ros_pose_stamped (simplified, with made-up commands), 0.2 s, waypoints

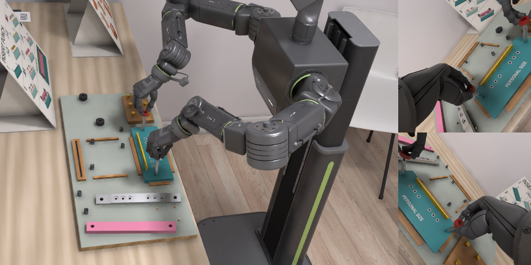R 465 -105 111, 0 0 -100, 97 25 0, 8, tips 12 25 104, 19 50 106, 4 42 104, -9 36 47, -19 35 43. L 464 104 111, 0 0 -100, -96 27 0, 7, tips 13 -29 104, 20 -54 106, 5 -43 104, -8 -36 47, -18 -35 43. Base. Camera 827 1305 1208, -29 -73 -62, -96 26 14
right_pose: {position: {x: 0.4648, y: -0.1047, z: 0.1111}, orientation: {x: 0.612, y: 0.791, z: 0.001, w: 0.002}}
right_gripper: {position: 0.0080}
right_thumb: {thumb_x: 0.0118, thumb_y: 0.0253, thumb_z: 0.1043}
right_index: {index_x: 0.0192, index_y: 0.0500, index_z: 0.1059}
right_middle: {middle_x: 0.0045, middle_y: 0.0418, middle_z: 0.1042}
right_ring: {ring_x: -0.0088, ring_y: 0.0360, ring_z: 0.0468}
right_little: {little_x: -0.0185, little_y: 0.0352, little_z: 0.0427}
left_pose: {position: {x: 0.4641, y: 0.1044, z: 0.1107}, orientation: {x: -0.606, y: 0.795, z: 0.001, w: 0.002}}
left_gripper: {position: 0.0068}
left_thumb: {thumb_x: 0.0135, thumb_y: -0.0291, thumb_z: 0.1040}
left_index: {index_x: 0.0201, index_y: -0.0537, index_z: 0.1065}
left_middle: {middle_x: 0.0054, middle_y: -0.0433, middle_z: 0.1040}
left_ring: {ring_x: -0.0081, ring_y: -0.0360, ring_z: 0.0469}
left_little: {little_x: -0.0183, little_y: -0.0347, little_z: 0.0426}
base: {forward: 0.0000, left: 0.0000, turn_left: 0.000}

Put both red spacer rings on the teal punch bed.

right_pose: {position: {x: 0.4649, y: -0.1078, z: 0.1105}, orientation: {x: 0.612, y: 0.791, z: 0.001, w: 0.002}}
right_gripper: {position: 0.0003}
right_thumb: {thumb_x: 0.0160, thumb_y: 0.0399, thumb_z: 0.1000}
right_index: {index_x: 0.0170, index_y: 0.0344, index_z: 0.0997}
right_middle: {middle_x: 0.0045, middle_y: 0.0424, middle_z: 0.1045}
right_ring: {ring_x: -0.0090, ring_y: 0.0362, ring_z: 0.0465}
right_little: {little_x: -0.0182, little_y: 0.0353, little_z: 0.0428}
left_pose: {position: {x: 0.4636, y: 0.1077, z: 0.1120}, orientation: {x: -0.609, y: 0.793, z: 0.003, w: 0.005}}
left_gripper: {position: 0.0000}
left_thumb: {thumb_x: 0.0171, thumb_y: -0.0439, thumb_z: 0.0984}
left_index: {index_x: 0.0176, index_y: -0.0365, index_z: 0.1005}
left_middle: {middle_x: 0.0056, middle_y: -0.0447, middle_z: 0.1048}
left_ring: {ring_x: -0.0082, ring_y: -0.0362, ring_z: 0.0466}
left_little: {little_x: -0.0180, little_y: -0.0347, little_z: 0.0426}
